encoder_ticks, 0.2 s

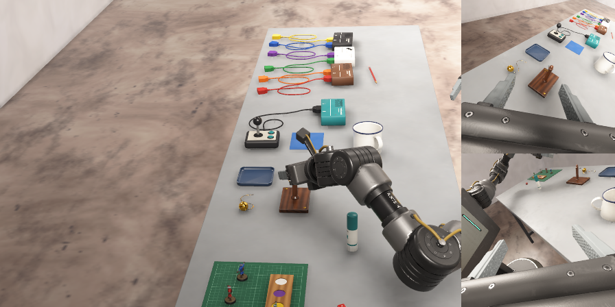R joints 84 38 -49 98 -66 44 -104, 488 -87 168, -26 90 -35, 96 24 -12, 110. L joints 80 99 -48 107 -56 15 -84, 488 568 170, 85 -27 -45, -29 -96 2, 74. Torso joints 485. Camera -753 1626 1022, 74 -51 -44, -60 -80 -7
3002,2477,1488,3162,1296,2549,867,110,2958,3170,1498,3265,1416,2215,1088,74,485

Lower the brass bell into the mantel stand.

3002,2477,1488,3162,1296,2550,866,110,2943,3050,1549,3179,1309,2091,1080,62,485
